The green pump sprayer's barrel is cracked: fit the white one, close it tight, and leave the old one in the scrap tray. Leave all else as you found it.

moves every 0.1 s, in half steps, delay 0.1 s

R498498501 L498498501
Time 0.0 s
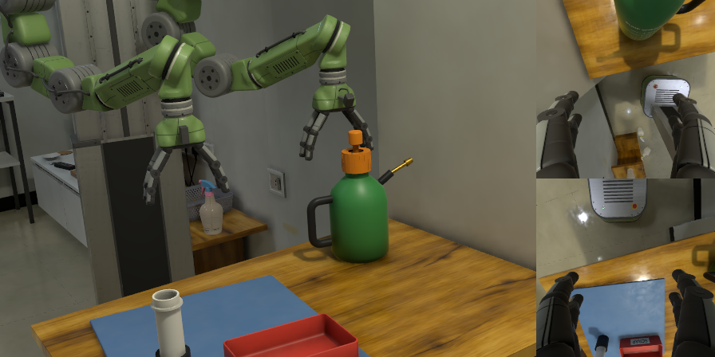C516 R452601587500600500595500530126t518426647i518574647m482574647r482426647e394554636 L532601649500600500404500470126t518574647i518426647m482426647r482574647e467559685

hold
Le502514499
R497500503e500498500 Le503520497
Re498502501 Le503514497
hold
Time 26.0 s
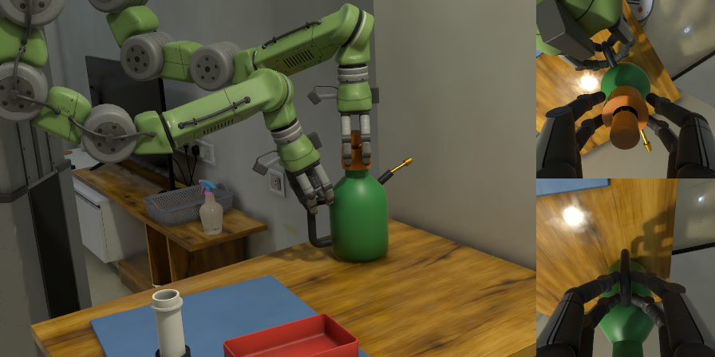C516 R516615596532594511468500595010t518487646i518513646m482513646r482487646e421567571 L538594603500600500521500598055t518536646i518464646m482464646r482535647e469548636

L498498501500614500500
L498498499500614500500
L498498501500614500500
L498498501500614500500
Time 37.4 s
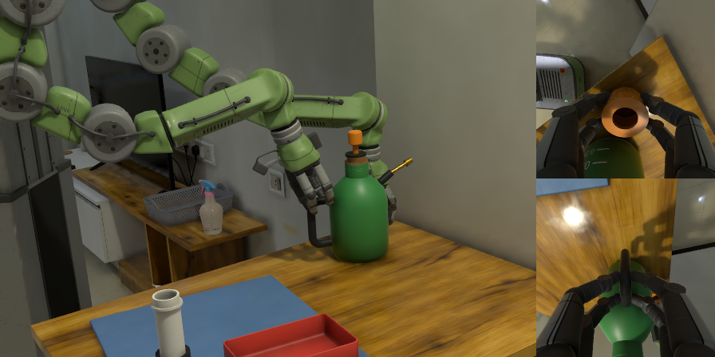C516 R516615596532594511468500595010t518487646i518513646m482513646r482487646e421566571 L547642633500600500599500489039t519527646i518472646m482471646r482528647e472564650

Lt500501500i500499500m500499500r500501500
Lt500501499i500499499m500498499r500501499
Lt500504500i500496500m500496500r500504500
Lt500508500i500493500m500493500r500508500
Li500493500
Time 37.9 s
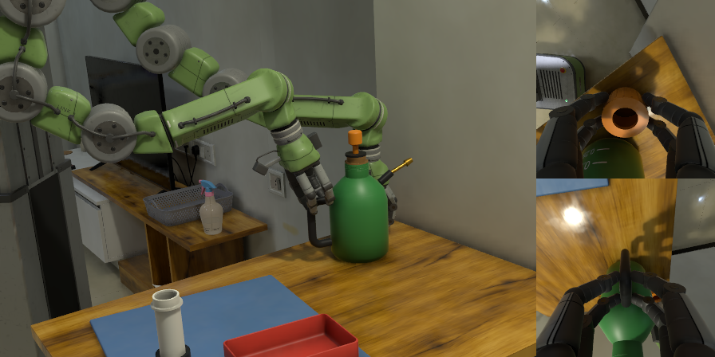C516 R516615596532594511468500595010t518487646i518513646m482513646r482487646e421566571 L547642633500600500599500489047t519531646i518468646m482467646r482532647e473564650

Li500496500m500497500r500504500
hold
L498480499
L496458499
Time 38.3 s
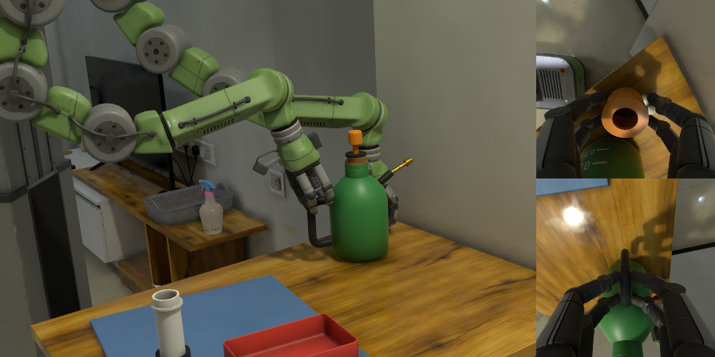C516 R516615596532594511468500595010t518487646i518513646m482513646r482487646e421566571 L547642633500600500599500489058t519537646i518463646m482463646r482537647e472564650

L498428499t499500501
L496406501
L498390501
L498386499
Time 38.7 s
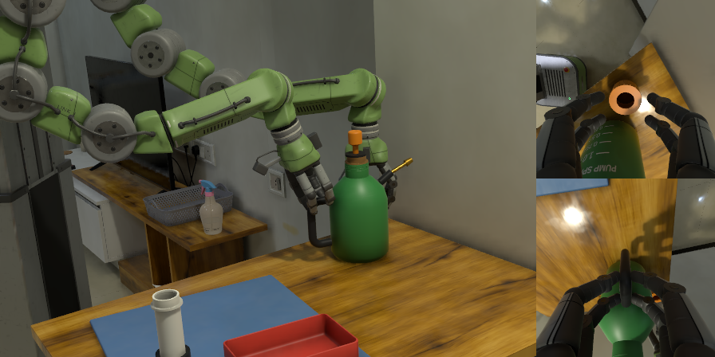C516 R516615596532594511468500595010t518487646i518513646m482513646r482487646e421566571 L547627633501600500599499489058t518537647i518463646m482463646r482537647e471564650

L497386497
L496386493
L494388485
L492386479
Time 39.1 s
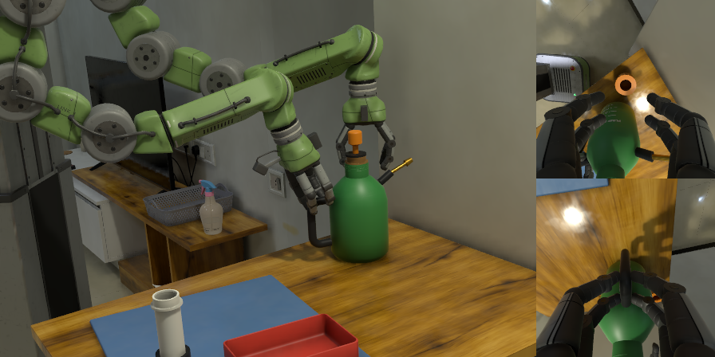C516 R516615596532594511468500595010t518487646i518513646m482513646r482487646e421566571 L546604632501600500599499489058t518537647i518463646m482463646r482537647e471558649

L490388472501502502500
L487392462
L480404446
L475420430
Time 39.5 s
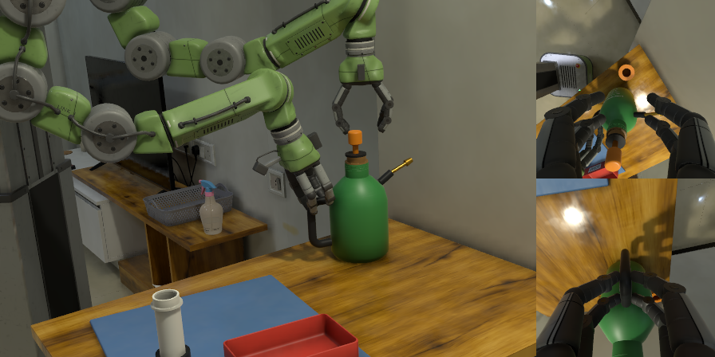C516 R516615596532594511468500595010t518487646i518513646m482513646r482487646e421566571 L544582626501600500599499488058t518537647i518463646m482463646r482537647e473546646

L470446415
R498498499 L469470409
L473490423
L479496444
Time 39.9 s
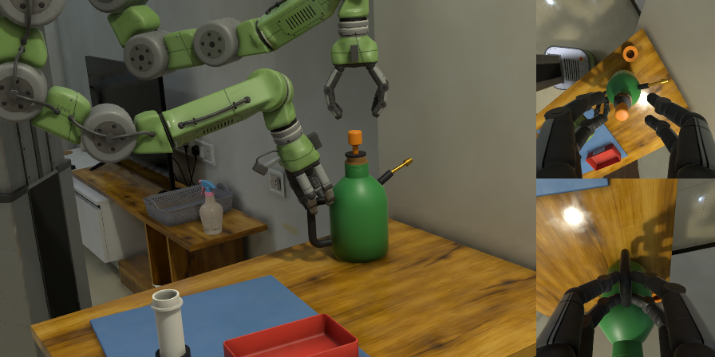C516 R516615596532594511468500595010t518487646i518513646m482513646r482487646e421566571 L539572609500600501599500488058t518537647i518463646m482463646r482537647e472536639

L489498470
Le488456503
hold
L497498503
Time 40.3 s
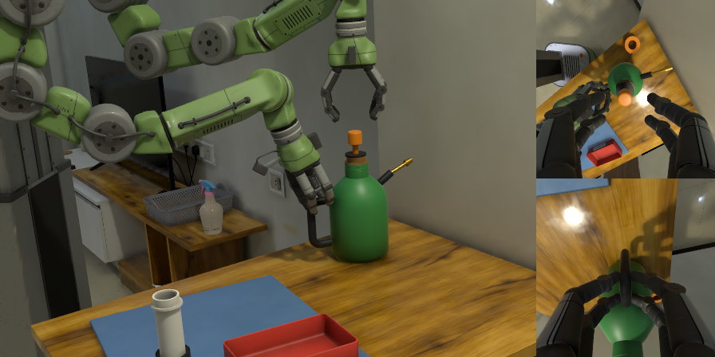C516 R516615596532594511468500595010t518487646i518513646m482513646r482487646e421566571 L537572603500600501599500488058t518537647i518463646m482463646r482537647e472534635

hold
Lt500498500i500501500m500502500r500498500
L496510501t500495500i500505500m500505500r500495500
L496526501t500495500e501514502
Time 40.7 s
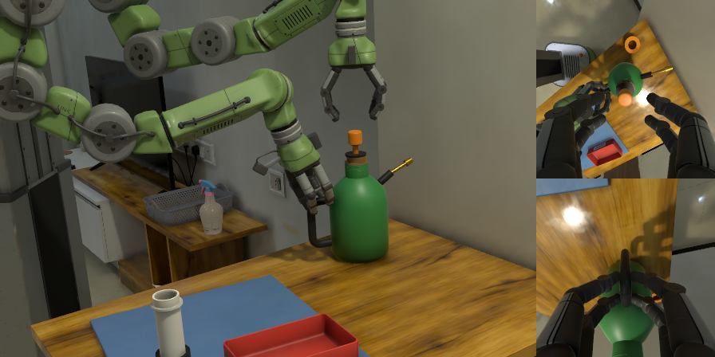C516 R516615596533594511468500595010t518487646i518513646m482513646r482487646e421566571 L537572603500600500599500488057t518536647i518463646m482463646r482537647e472535635

L496540501t500495500i500505500m500505500r500495500e497518503
L496544501t500494500i500505500m500505500r500495500e495518504
L496538501t500494500i500505500m500505500r500495500e495518504
L496530501t500494500i500505500m500505500r500495500
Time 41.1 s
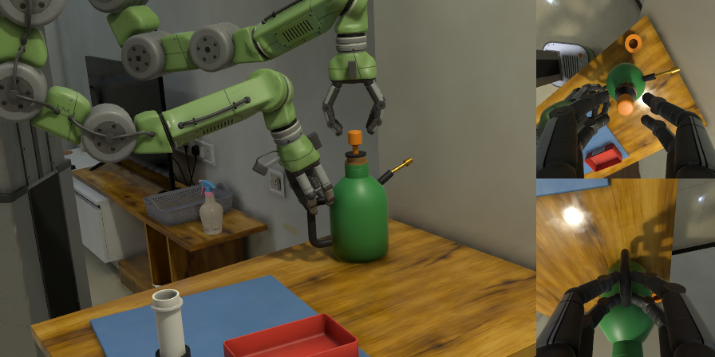C516 R516615596532594511468500595010t518487646i518513646m482513646r482487646e421566570 L537580603500600500599500488044t518529647i518469646m482469647r482531647e470538636

L498516501t500494500i500505500m500505500r500495500
Lt500494500i500505500m500505500r500495500
Lt500494500i500505500m500505500r500495500
Lt500494500i500505500m500505500r500495500
